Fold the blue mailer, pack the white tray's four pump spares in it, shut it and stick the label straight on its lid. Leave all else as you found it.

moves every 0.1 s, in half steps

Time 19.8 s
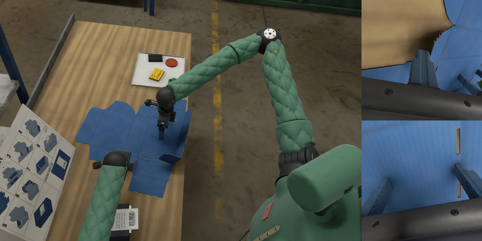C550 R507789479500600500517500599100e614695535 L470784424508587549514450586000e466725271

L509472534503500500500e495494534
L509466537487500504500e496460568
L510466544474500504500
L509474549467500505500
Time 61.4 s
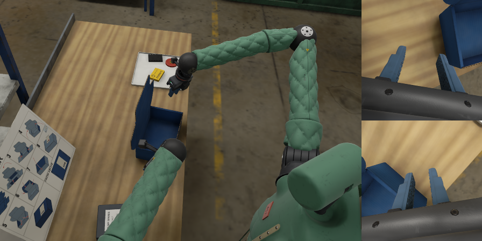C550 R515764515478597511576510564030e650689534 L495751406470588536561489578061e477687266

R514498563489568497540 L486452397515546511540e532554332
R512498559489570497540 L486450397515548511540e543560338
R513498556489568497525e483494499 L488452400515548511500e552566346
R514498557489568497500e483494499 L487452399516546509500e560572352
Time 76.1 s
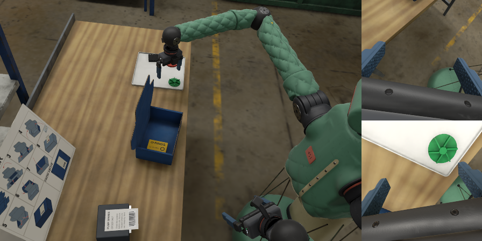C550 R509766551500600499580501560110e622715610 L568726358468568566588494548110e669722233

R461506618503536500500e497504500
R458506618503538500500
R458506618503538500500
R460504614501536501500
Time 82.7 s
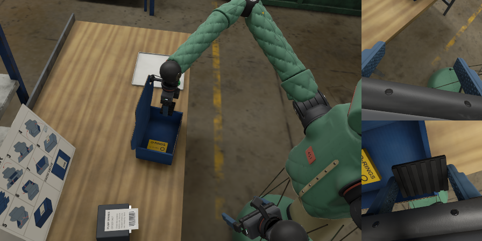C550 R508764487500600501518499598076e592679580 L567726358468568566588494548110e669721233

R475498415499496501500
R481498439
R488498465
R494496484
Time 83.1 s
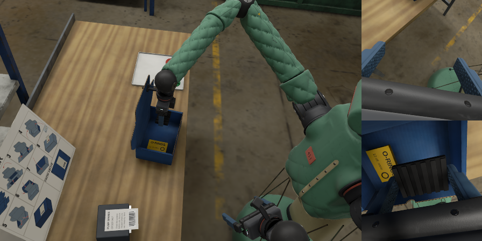C550 R505764475500600501517499599076e584673569 L568726358468568566588494548110e669721233

R499496496
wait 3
R501498501
R501500504
hold
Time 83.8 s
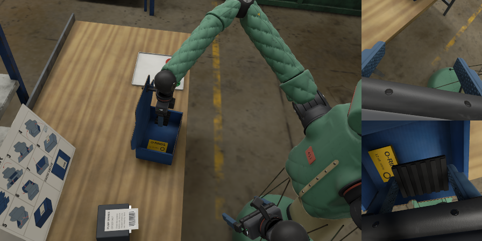C550 R504764475500600500517500599076e583673568 L568726358468568566588494548110e669721233

hold
R501498501
hold
R501502501
R501536501e478522493
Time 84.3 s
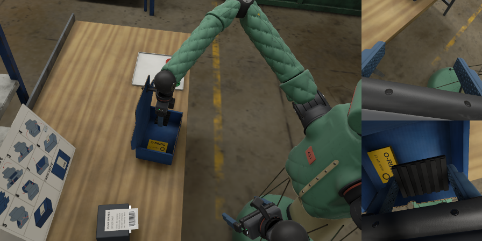C550 R504765475500600500517500599076e583673568 L568726358468568566588494548110e669721233

R501576504
R500598506
R500594503
R501568501
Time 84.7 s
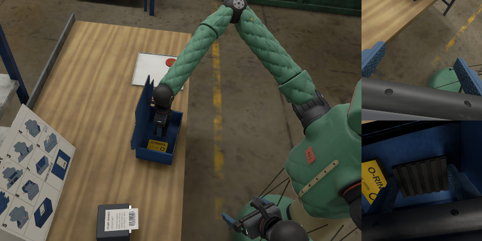C550 R504785476500600500517500599076e577680567 L567726358468568566588494548110e669722233

R503538500
R503512500
R503502500500500500512
hold
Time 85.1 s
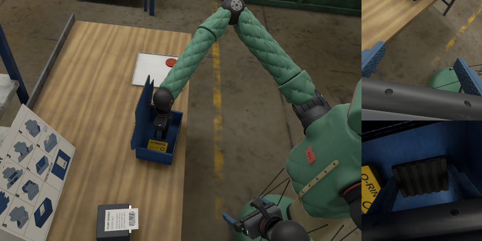C550 R504789476500600500517500598076e576681566 L568726358468568566588495548110e669722233

R501498501
hold
hold
hold
R503460500
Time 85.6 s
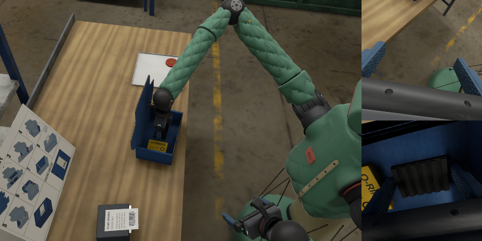C550 R504789476500600500517500599088e576681566 L568726358468568566588494548110e669722233

R504420502
R515392502e526476511
R528394510500502500522
R530422546500510500500
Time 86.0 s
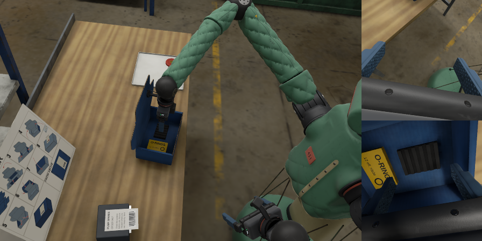C550 R507770477500600500518500598088e583676570 L568726358468567566588494548110e669721233

R527454586500520500500
R524478616499526499500
R522486626499528499500e567548577
R519492626500528500500e564558574
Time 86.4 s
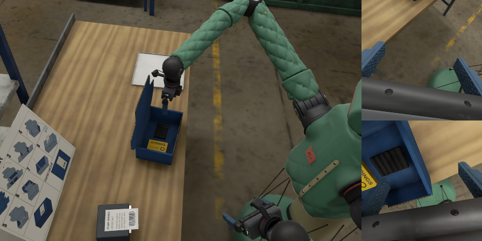C550 R512763498500600499534501594110e599682587 L568726358468567566588494548110e669722233

R517496624503526500500e561564568
R513498625503524500500
R510502628501524499500
R507506628501522499500
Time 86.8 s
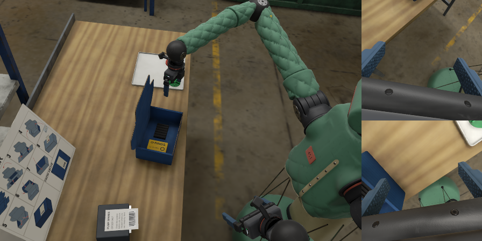C550 R514763525500600499551501586110e615699603 L568726358468568566588494548110e669722233

R506510629501522499500
R504512631503522500500e545604541
R504512628503522500500
R504512628503522500500
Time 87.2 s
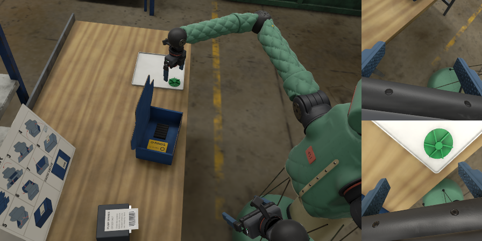C550 R515766552500600499564501577110e626724612 L568726358468568566588494548110e669722233

R504510631503524500500
R506510629503522500500
R506510626501522499500e513588499
R505510611501520499500e513548499
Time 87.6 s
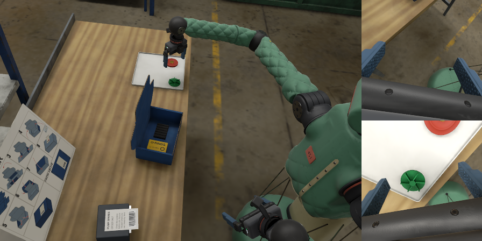C550 R516769579500600499576501565110e631753614 L568726358468568566588494548110e669722233

R505506595503516500500
R505502568503512500500
R503500543503508500500
R503498521
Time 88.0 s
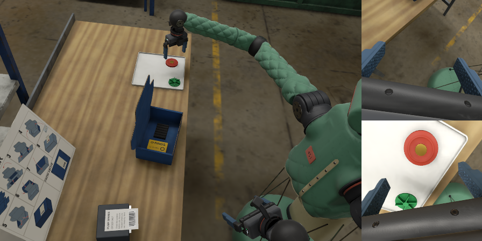C550 R516770593500600499581501558110e633760614 L568726358468568566588494548110e669722233

hold
hold
hold
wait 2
R503494495
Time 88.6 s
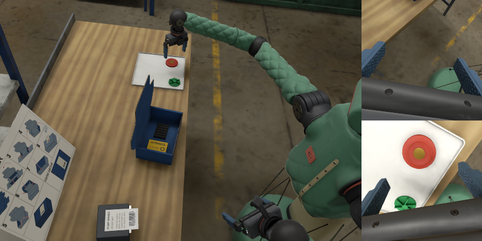C550 R516770595500600500582500558110e633760614 L568726358468568566588494548110e669722233

hold
hold
hold
R492538515500500500474
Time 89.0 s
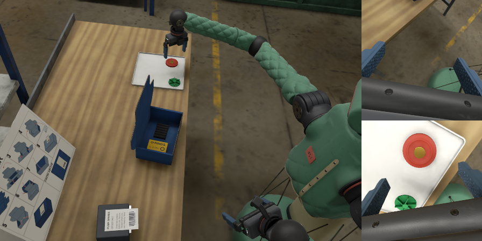C550 R516770595500600500582500558110e633760614 L568726358468568566588494548110e669722233

R484578527
R489582521
R498558507
R503534497
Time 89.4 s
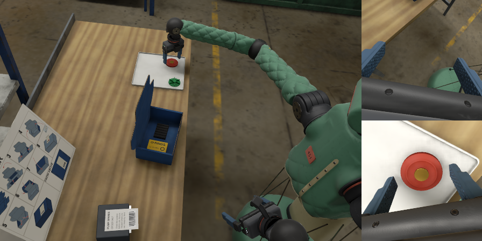C550 R513786599500600500582500558084e634765613 L567726359468568566588494548110e669722233

R504518496
R503508497
hold
R503498500
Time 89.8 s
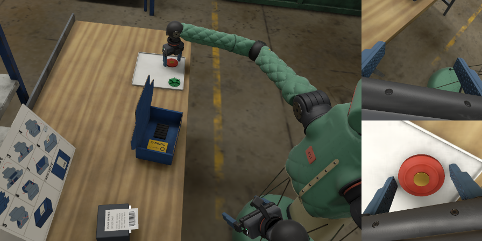C550 R513789599500600500582500558084e635767613 L568726358468568566588494548110e669722233

R503498500501500501480
hold
hold
hold
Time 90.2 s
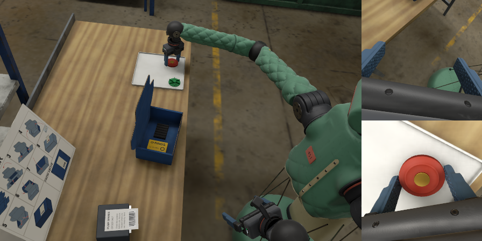C550 R513789599500600500582500558069e635767613 L568726358468568566588494548110e669722233

hold
hold
R503496497
R503486497
R503470497e494464505
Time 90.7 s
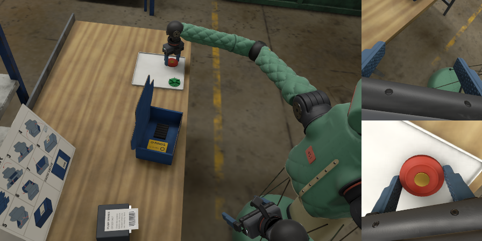C550 R513788599500600500582500558066e635767613 L568726358468568566588494548110e669722233

R504440499e490452507
R504422499e483448505
R503442497
hold
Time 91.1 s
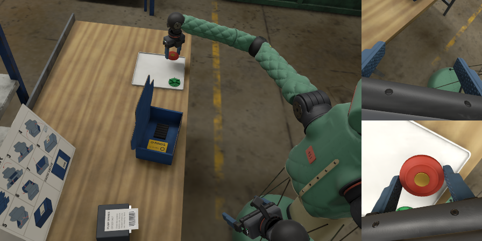C550 R514776598499600500582500558066e633760614 L568726358468568566588494548110e669722233

R503498500
hold
hold
hold
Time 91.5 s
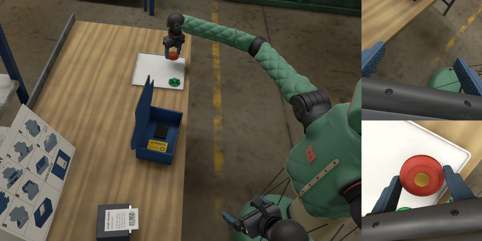C550 R513777599500600500582500558066e633760614 L568726358468568566588494548110e669722233

R504494496
hold
R504494499
hold
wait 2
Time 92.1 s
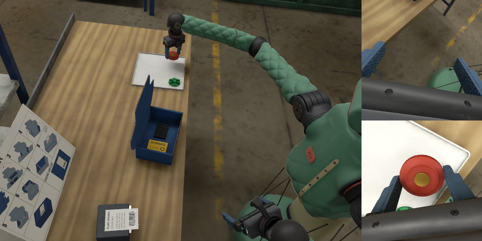C550 R514776599500600500582500558066e633760614 L568726358468568566588494548110e669722233

R503492470500498500500
R503486441500492500500
R503480411500488500500
R506476390500484500500
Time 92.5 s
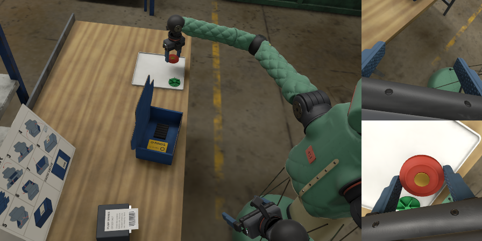C550 R514775591500600500579500561066e632756614 L568726358468568566588494548110e669722233

R505476380500482500500
R505476380499482501500
R505476380497484500500e476346492
R507476379497484500500e470340481
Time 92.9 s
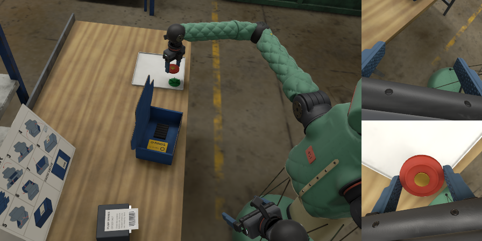C550 R514770563500600501570499571066e628733614 L568726358468568566588494548110e669722233

R507476379497484500500e458350468
R505474377499482501500e450366459
R504476378499482501500
R504478378497482500500
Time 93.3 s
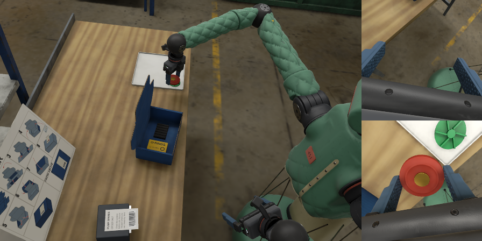C550 R514766537500600501561499579066e620706607 L568726358468568566588494548110e669722233

R504480378497474500500
R502484380499466501500
R500488377499458501500e427428434
R498492378497454500500e423440429
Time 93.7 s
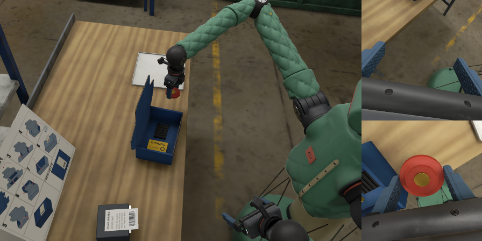C550 R514764515500600501545499589066e608688595 L568726358468568566588494548110e669721233

R492494378499456499500e419440419
R487494380500466500500e418444412
R477494378499482501500e414448405
R470496379
